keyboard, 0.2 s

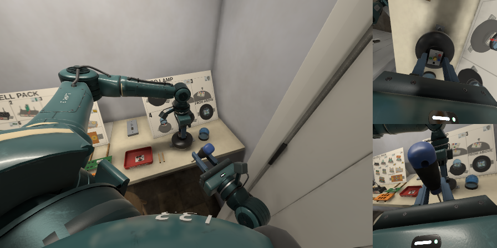R 45 355 263, -54 0 84, 84 0 54, 27. L -20 420 436, -1 100 -1, -31 0 95, 38. Base. Head 33 40. Camera 495, 0 64 77, 100 0 0

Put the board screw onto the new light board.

R> x27 L> a1 r18 s1
